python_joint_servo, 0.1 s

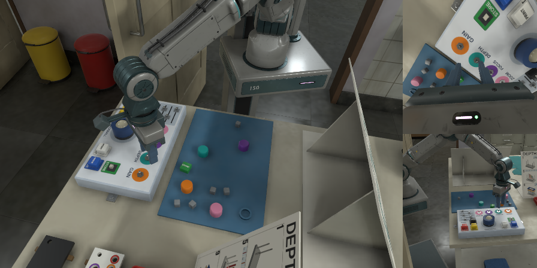R joints 24 50 -39 78 33 64 -1, 478 -444 76, 0 0 -100, -92 -40 0, 37. Torso joints 478. Camera 959 -401 645, -67 12 -73, 17 99 1
arm.servo_j([0.417, 0.869, -0.688, 1.357, 0.574, 1.110, -0.021])
arm.gripper.move(0.037)
torso.move(0.478)

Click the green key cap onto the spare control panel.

arm.servo_j([0.351, 0.788, -0.620, 1.507, 0.512, 1.006, -0.252])
